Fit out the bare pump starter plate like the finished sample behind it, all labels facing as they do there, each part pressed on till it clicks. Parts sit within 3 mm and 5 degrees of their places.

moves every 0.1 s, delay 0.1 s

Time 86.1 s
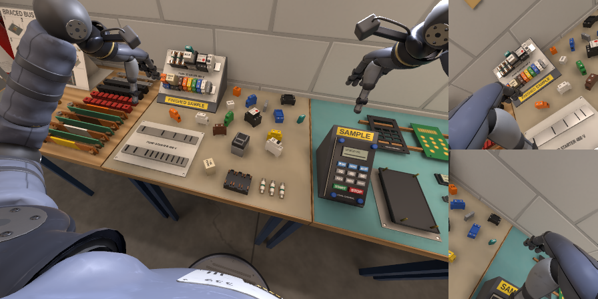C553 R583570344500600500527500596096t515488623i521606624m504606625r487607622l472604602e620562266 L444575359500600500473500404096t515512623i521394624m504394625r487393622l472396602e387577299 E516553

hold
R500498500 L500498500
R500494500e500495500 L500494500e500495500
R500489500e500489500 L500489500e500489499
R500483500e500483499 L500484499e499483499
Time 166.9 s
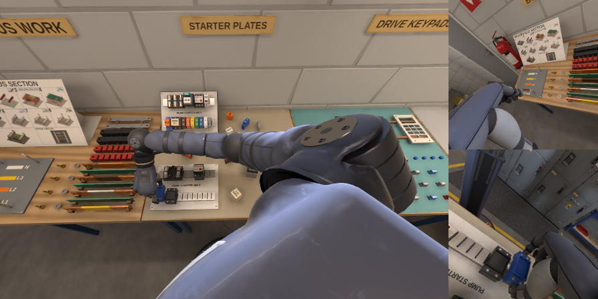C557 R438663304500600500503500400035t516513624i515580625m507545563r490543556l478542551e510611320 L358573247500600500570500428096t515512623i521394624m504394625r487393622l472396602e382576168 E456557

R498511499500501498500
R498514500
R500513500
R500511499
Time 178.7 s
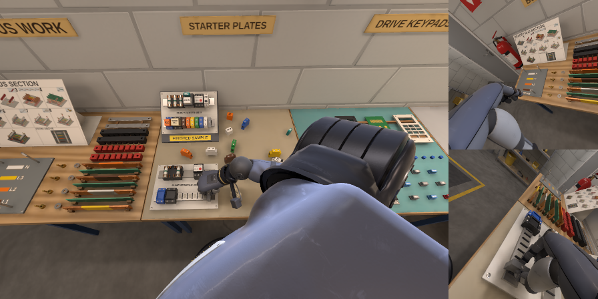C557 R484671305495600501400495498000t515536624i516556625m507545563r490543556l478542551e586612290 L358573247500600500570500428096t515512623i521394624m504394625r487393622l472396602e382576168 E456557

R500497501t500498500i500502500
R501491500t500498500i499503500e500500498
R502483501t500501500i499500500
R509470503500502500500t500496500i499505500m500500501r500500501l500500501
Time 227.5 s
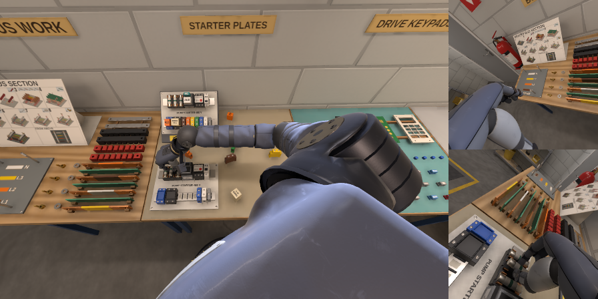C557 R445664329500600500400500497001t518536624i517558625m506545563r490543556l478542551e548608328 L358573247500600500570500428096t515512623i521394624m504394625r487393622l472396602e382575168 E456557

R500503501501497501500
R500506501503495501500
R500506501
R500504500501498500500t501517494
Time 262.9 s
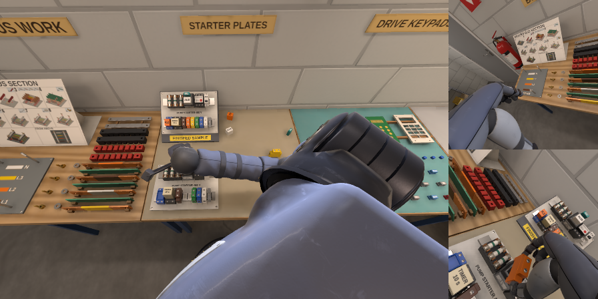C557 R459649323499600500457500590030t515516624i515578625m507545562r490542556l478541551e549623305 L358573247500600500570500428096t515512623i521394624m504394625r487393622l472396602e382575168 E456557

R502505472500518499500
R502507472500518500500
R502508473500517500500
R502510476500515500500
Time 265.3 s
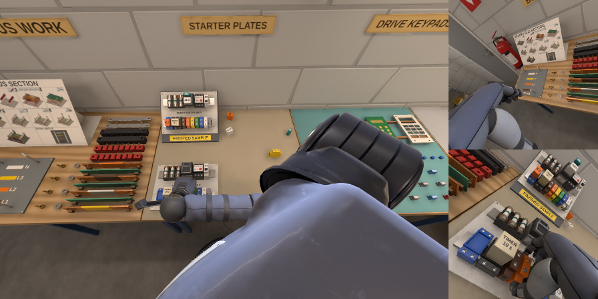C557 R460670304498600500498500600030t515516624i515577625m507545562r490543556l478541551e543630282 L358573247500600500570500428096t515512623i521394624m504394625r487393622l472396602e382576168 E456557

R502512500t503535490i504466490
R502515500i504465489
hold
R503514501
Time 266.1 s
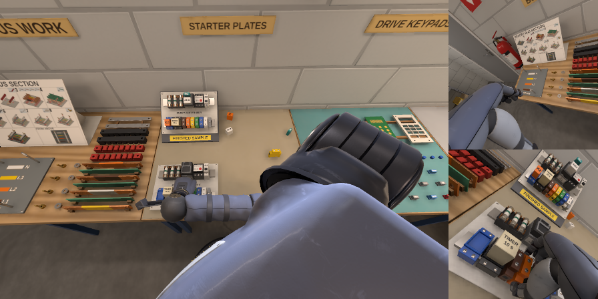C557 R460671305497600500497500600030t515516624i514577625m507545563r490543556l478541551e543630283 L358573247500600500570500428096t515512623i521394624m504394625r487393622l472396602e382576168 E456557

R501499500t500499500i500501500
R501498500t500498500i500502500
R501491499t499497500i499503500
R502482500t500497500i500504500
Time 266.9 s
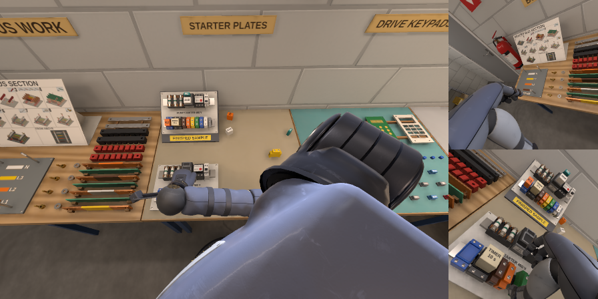C557 R462656307498600499496501600039t515510624i514584625m507545568r490541559l478541554e542630284 L358573247500600500570500428096t515512623i521394624m504394625r487393622l472396602e382575168 E456557

R523482541500493499500t500513500i501488500r500499506e525490530
R525491544500492499500t501509500i501491500m500499503r500500502l500500502e531487528
R525498545500492500500t500501500i500498500r500500501e535485527
R525502545500492500500t500502500i500497500e537482525
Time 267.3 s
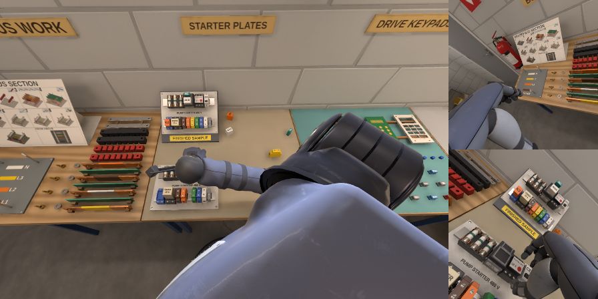C557 R471649324499600499485501599024t515520624i515574625m507543574r490540566l479539560e551626296 L358573247500600500570500428096t515512623i521394624m504394625r487393622l472396602e382575168 E456557

R525504545500492500500e536479523
R524504545501492500500t500504500e535477522
R525504545501493500500t501509499i501491499r500500499e533475520
R525504545500493500500t502521495i503480495m500500497r500500497l500500498
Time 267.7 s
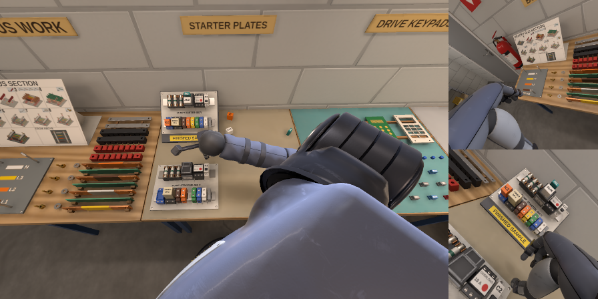C557 R482650343499600499474500597021t515522624i515571625m507543574r490540566l479539559e566617306 L358573247500600500570500428096t515512623i521394624m504394625r487393622l472396602e382575168 E456557

R525504545500492500500t500503500i500497500m499500500r499500500l501500500
R525505545501492500500t499493501i498508501r500500501l500500501
R525505545501492500500i498513503m500500502
R525507545500492500500
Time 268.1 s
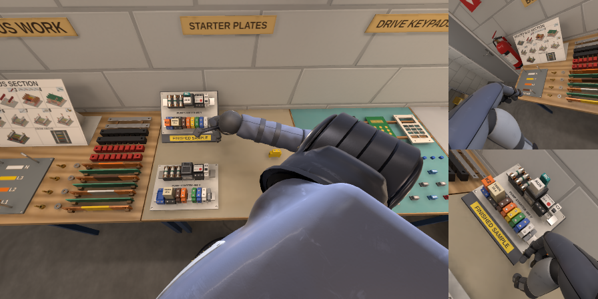C557 R492652363499600500463500593014t515526624i515567625m506543573r490540566l479539559e578606314 L358573247500600500570500428096t515512623i521394624m504394625r487393622l472396602e382576168 E456557

R524510544500493500500
R523515542501493500500
R520521537501494500500
R516526529501495500500
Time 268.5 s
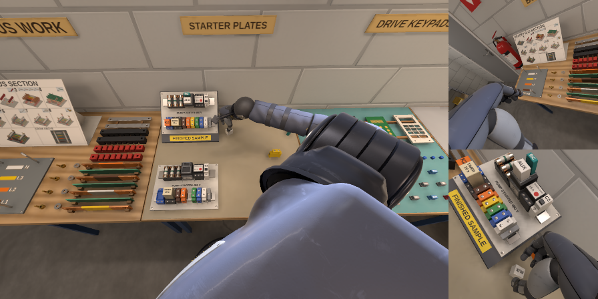C557 R502658381500600500453500588020t515522624i515571626m506543574r490540566l478539560e583597319 L358573247500600500570500428096t515512623i521394624m504394625r487393622l472396602e382576168 E456557

R510526517
R504521507500499500500
R501512502
hold
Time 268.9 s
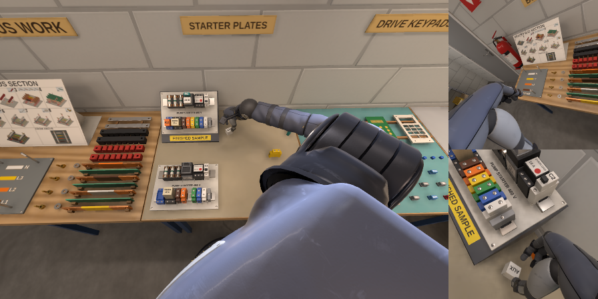C557 R506667387500600499450500586020t515522624i515571626m506543574r490540566l478539560e581598320 L358573247500600500570500428096t515512623i521394624m504394625r487393622l472396602e382575167 E456557

hold
hold
R500509499501499500500
R500517499t501504501i500495500
R500517499
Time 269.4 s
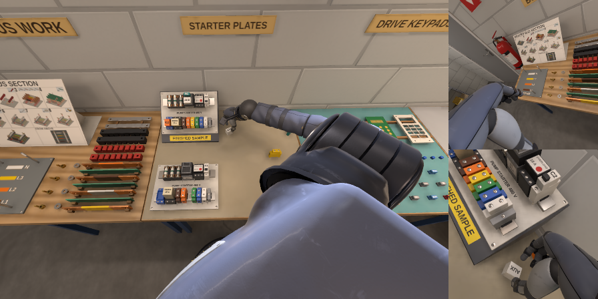C557 R506669388500600500449500586020t515522624i515571626m506543574r490540566l478539560e581599320 L358573247500600500570500428096t515512623i521394624m504394625r487393622l472396602e382575168 E456557

R500510500t500505500i500494500
Rt500506500i500494500
R500502500t500506500i500494500
Rt500505500i500498500
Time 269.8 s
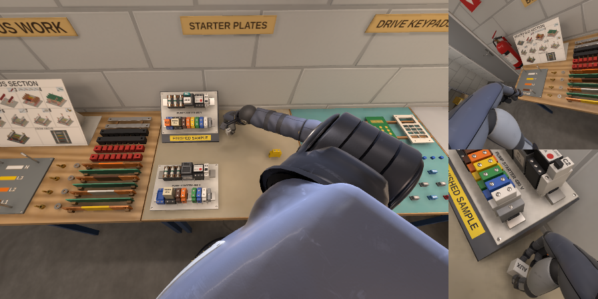C557 R506674387500600500449500586012t515527625i515565626m506543574r490540566l478539560e579601319 L358573247500600500570500428096t515512623i521394624m504394625r487393622l472396602e382576168 E456557

Rt500506498i501493498l501500499
Rt501512496i502487496m500500497r500500497l501500497
Rt502517494i503481493
Rm500500497r500500497
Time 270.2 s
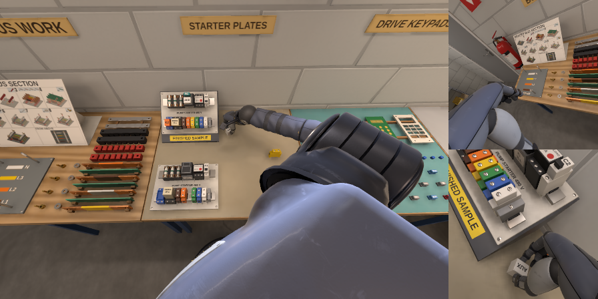C557 R506674388500600501449499586009t515529625i515564626m507543573r490540565l479539559e579601319 L358573247500600500570500428096t515512623i521394624m504394625r487393622l472396602e382576168 E456557

Rt502518495i503482494m500500497r500500497l501500498
R500497499m500500497l501500498
R500492499m500500497r500500497l500500498
R498482497500496500500m500500497r500500497l500500498
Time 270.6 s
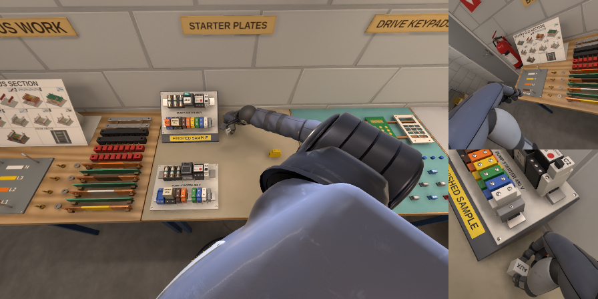C557 R506674387500600500449500586009t515529624i516563625m507544569r490540561l479539556e579601319 L358573247500600500570500428096t515512623i521394624m504394625r487393622l472396602e382576168 E456557

R494471492500489500500e514475513
R491469487500484500500m500500497r500501497l500501498
R490476485500482500500
R489484484499481500500m500500497l500501498
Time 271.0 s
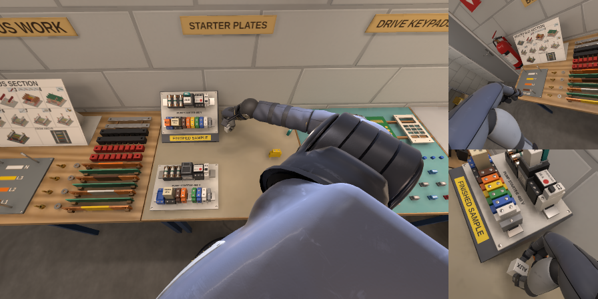C557 R504664384500600501438499578009t515530624i516563626m507544566r491540558l479540553e584593323 L358573247500600500570500428096t515512623i521394624m504394625r487393622l472396602e382575168 E456557

R489488485500481500500
R489490486500481500500m500501498r499501499l500501499
R489493485499481500500
R489494486499482500500
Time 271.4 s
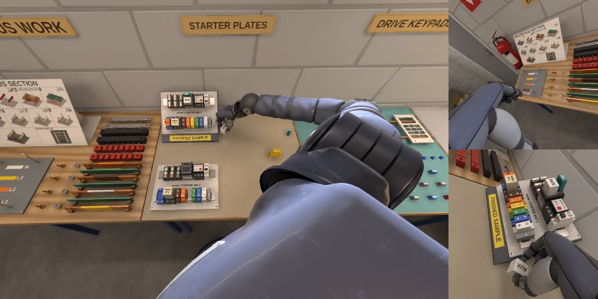C557 R499658378500600501419500558009t515530624i516563626m507544563r490541557l478541551e586585327 L358573247500600500570500428096t515512623i521394624m504394625r487393622l472396602e382575168 E456557

R489496486500482501500m500501500r500502499
R489496485500481501500
R489497485500481500500
R489497485500481500500
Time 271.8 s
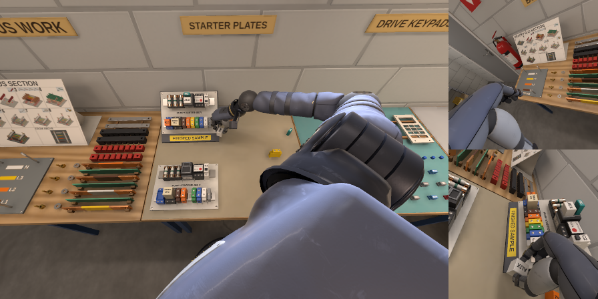C557 R494656372500600501406499534010t515530624i516563626m507545563r490543556l478541551e585582330 L358573247500600500570500428096t515512623i521394624m504394625r487393622l472396602e382575168 E456557

R489498485499481500500
R489497485499481500500
R489497485500482500500
R490498485500482500500
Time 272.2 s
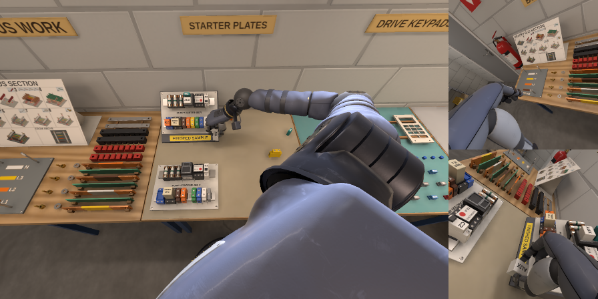C557 R490655365500600500400500507010t515530624i516563626m507545563r490543556l478541551e581584332 L358573247500600500570500428096t515512623i521394624m504394625r487393622l472396602e382575168 E456557

R489498485500481500500
R489497485500481500500
R489497485500481500500
R490497486500482500500
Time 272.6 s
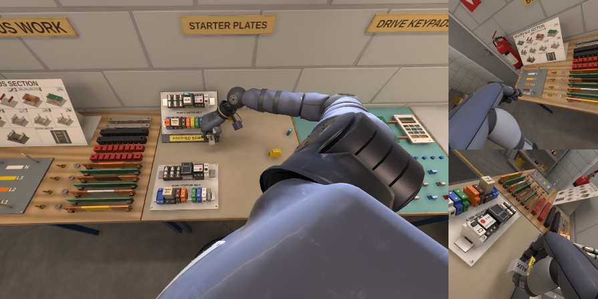C557 R485654359500600500402500480010t515530624i516563626m507545563r490543556l478541551e577587333 L358573247500600500570500428096t515512623i521394624m504394625r487393622l472396602e382575168 E456557

R489498485500482500500
R489498485499482500500
R489497485499481500500
R490497486500481500500
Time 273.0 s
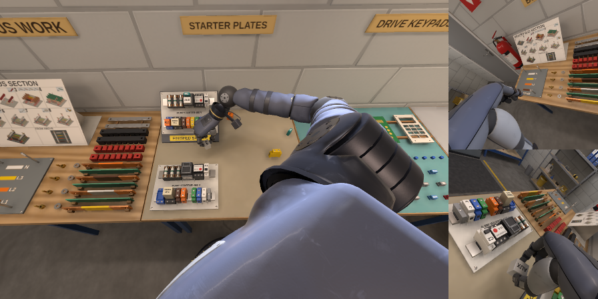C557 R480653352499600500411500454010t515530624i516563626m507545563r490543556l478541551e571591334 L358573247500600500570500428096t515512623i521394624m504394625r487393622l472396602e382575168 E456557

R490498485500482500500
R489498485500482499500
R489497485500482499500
R489497485500481500500
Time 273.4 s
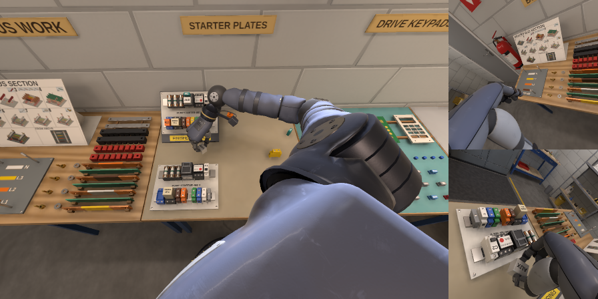C557 R476652346500600500427500432010t515530624i516563626m507545563r490543556l478541551e563593336 L358573247500600500570500428096t515512623i521394624m504394625r487393622l472396602e382575168 E456557

R489497485500481500500
R489498486500482500500
R489498486500482500500
R489498485500481500500
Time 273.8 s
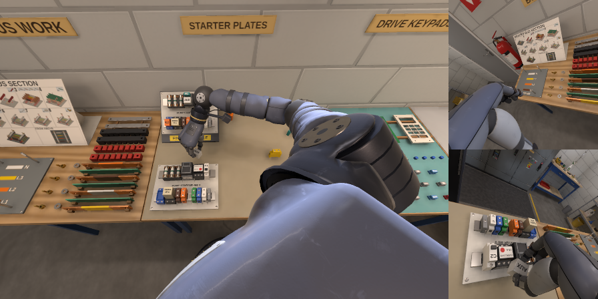C557 R471651340500600500448500414010t515530624i516563626m507545563r490543556l478541551e554596337 L358573247500600500570500428096t515512623i521394624m504394625r487393622l472396602e382575168 E456557

R489498485500481500500
R489499485500482500500
R489499485500482500500
R490500486500482499500
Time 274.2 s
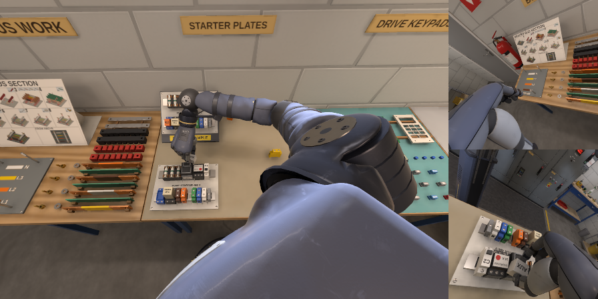C557 R467650334500600500474500404010t515530624i516563626m507545563r490543556l478541551e545597338 L358573247500600500570500428096t515512623i521394624m504394625r487393622l472396602e382575168 E456557

R491500487500483499500
R492502488500486500500
R494504491500490500500
R496504495500494500500
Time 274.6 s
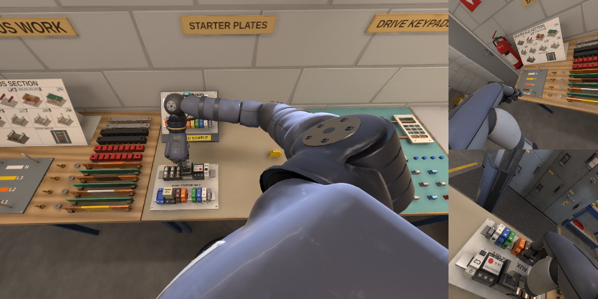C557 R463651328500600500498500400010t515530624i516563626m507545563r490543556l478541551e535598338 L358573247500600500570500428096t515512623i521394624m504394625r487393622l472396602e382575168 E456557

R499502498500497500500
hold
hold
hold
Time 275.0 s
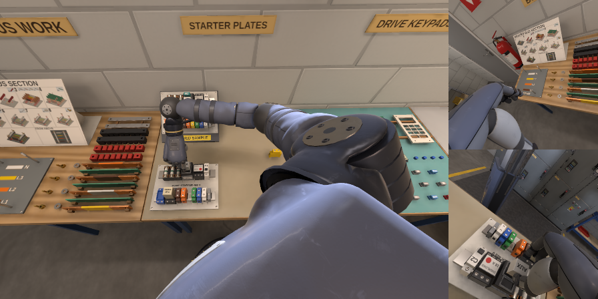C557 R462652327500600500504500400010t515530624i516563626m507545563r490543556l478541551e533599337 L358573247500600500570500428096t515512623i521394624m504394625r487393622l472396602e382575168 E456557

R499502500500501500500
R499505499500502500500
R499508499
R500508500
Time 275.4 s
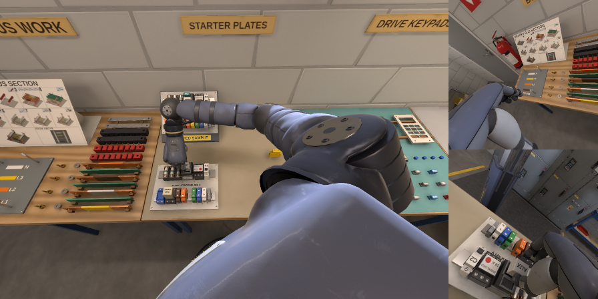C557 R461653327500600500502500400010t515530624i516563626m507545563r490543556l478541551e533599337 L358573247500600500570500428096t515512623i521394624m504394625r487393622l472396602e382575168 E456557

R501508500
R501508500
R500505500
hold
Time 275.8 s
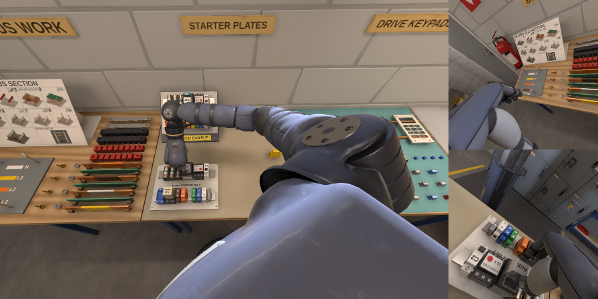C557 R461656327500600500502500400010t515530624i516563625m507545563r490543556l478541551e533600336 L358573247500600500570500428096t515512623i521394624m504394625r487393622l472396602e382575168 E456557

hold
Rt503518494
R500504500t503521493i503479493
R501506500t504531487i505469486r500500501
R501508500t505533486i506468485
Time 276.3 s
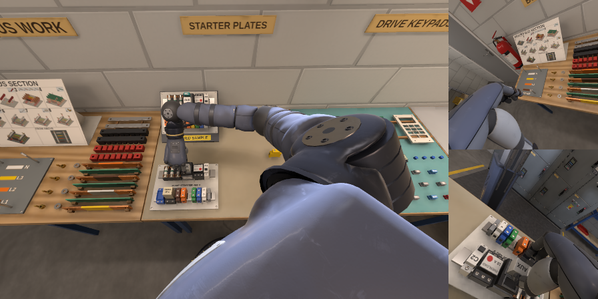C557 R461656327500600500502500400009t516530624i516563626m507545563r490543556l478541551e532600336 L358573247500600500570500428096t515512623i521394624m504394625r487393622l472396602e382576168 E456557

R501512500
R502514500t504533486i506468485r500500499
R502514500
R502514501
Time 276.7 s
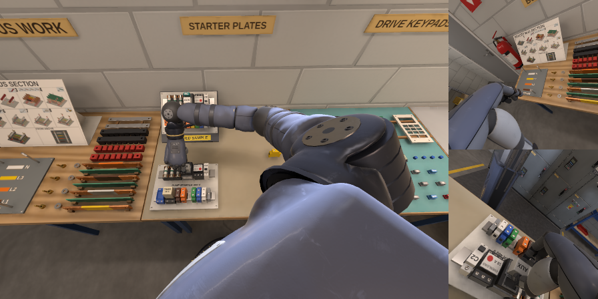C557 R461657327499600500502500400009t516530624i515562625m507545563r490543556l478541551e532600337 L358573247500600500570500428096t515512623i521394624m504394625r487393622l472396602e382576168 E456557

hold
hold
R501506500t502525491i504475490
R500501500t501509498i502491498
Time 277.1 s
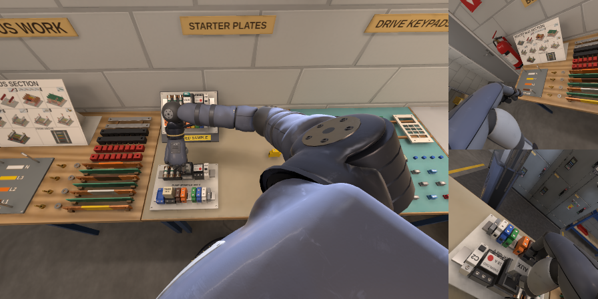C557 R461657327499600500502500400009t516530624i516562625m507545563r490543556l478541551e532600337 L358573247500600500570500428096t515512623i521394624m504394625r487393622l472396602e382576168 E456557

R501500500499500498500t499499500i497501500
R503498501t497498499i491502499
R502491500t498497499i496503499
R503482499500501500500t500501500i499499500e505492506
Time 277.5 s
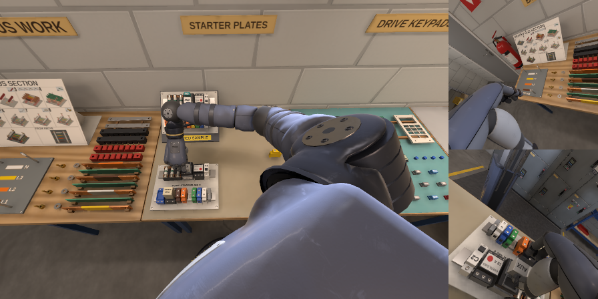C557 R461656327501600500502500400013t516527624i516565626m507545563r490543556l478541551e532600336 L358573247500600500570500428096t515512623i521394624m504394625r487393622l472396602e382575168 E456557

R512470498500505500500t500497500i500504500r500500501
R523463496500509500500t500489501i500512500m500501503r500499502l501498503
R536470495500514500500t500481501i500520500m500499507r500498506l500498505
R544484495500518500500t500484500m500499506r500499504l500499504
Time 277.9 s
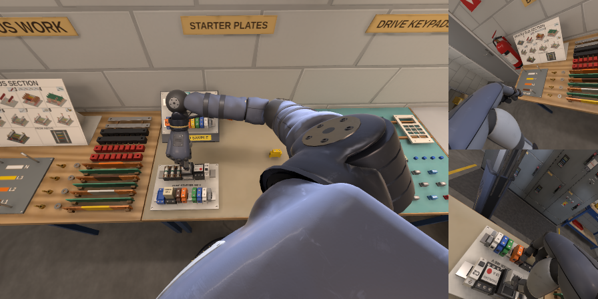C557 R468643325500600500492500400024t515521624i515573626m507546564r490542557l479540553e541596339 L358573247500600500570500428096t515512623i521394624m504394625r487393622l472396602e383575168 E456557

R548496497499519500500m499498507r500497504l500500502
R546503498499519500500m499499505r500498504l500500502
R544507500500519500500m500499504
R543509502500519500500m500500502
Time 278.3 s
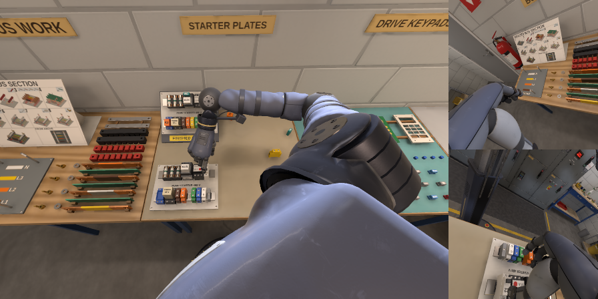C557 R487642324500600500465500406041t515508624i515585626m506543573r490539563l478539556e566590337 L358573247500600500570500428096t515512623i521394624m504394625r487393622l472396602e382575168 E456557

R544509504500519500500r500501501l501500502
R544509506500519500500r500501501
R543509508499519500500r500501501
R542509509499519500500l500500501
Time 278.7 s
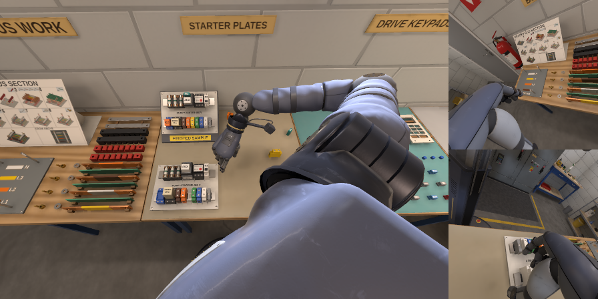C557 R506645326500600500440500420042t516508624i515585626m506543574r490540565l479539558e587572333 L358573247500600500570500428096t515512623i521394624m504394625r487393622l472396602e382575168 E456557

R540509511500519500500
R538509513501519500500
R537508515501518500500
R535508516500517500500
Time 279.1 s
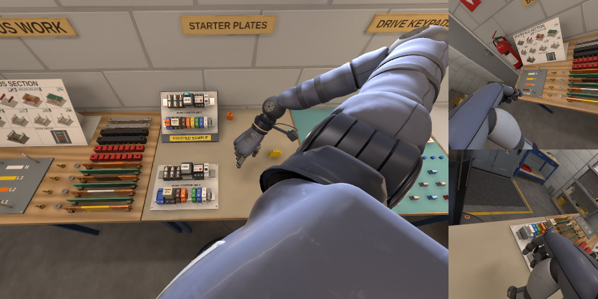C557 R523649331500600500421500439042t516508624i515585626m506543574r490540566l479539559e593548332 L358573247500600500570500428096t515512623i521394624m504394625r487393622l472396602e382575168 E456557

R534508517500517500500
R534508517500516500500
R530506516500514500500e507494492
R523505514500512500500e509499491
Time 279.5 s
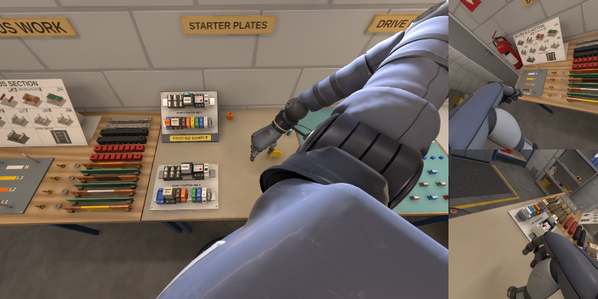C557 R538652338500600500408500460042t516508624i515585626m506543574r490540566l479539559e593538331 L358573247500600500570500428096t515512623i521394624m504394625r487393622l472396602e382575168 E456557

R518505512500510500500e508502492
R518506511500509500500e509505491
R519506512500509500500e511506489
R519506513500510500500e512509488
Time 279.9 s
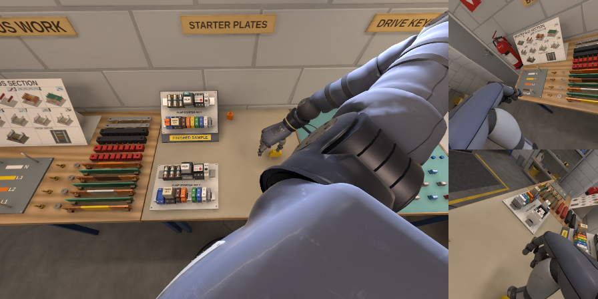C557 R546654344500600500403500474042t516508624i515585626m506543574r490540566l479539559e597538327 L358573247500600500570500428096t515512623i521394624m504394625r487393622l472396602e382575168 E456557

R519507514500510500500e512512488
R519509515500510500500e510513490
R518511514500510500500e508513492
R516512512500508500500e507513493
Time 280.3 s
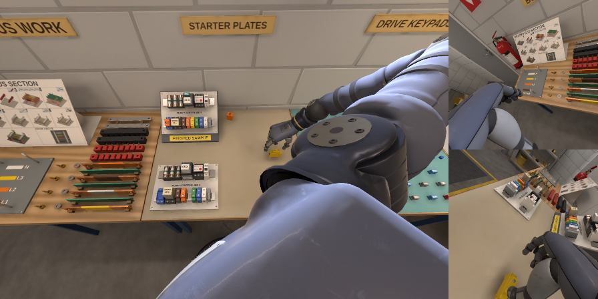C557 R554658350500600500401500489042t516508624i515585626m506543574r490540566l479539559e602543323 L358573247500600500570500428096t515512623i521394624m504394625r487393622l472396602e382575168 E456557

R510510509501505500500e504512495 Le500501501
R505508505501503500500e501508498
R502505502e500505501
Re499502500
